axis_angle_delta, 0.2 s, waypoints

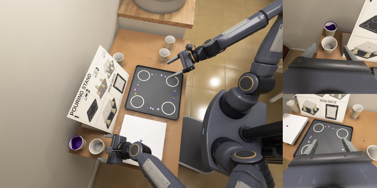R 472 -177 191, 66 39 -64, 51 -86 0, 84. L 641 344 140, 77 19 -61, 24 -97 0, 92. Base. Camera 471 313 838, 14 -39 -91, -93 -37 2

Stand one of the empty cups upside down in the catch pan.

right position: 0.0 0.0 0.0
left position: 0.5 0.1 -1.0
base: 0.0 0.0 0.0
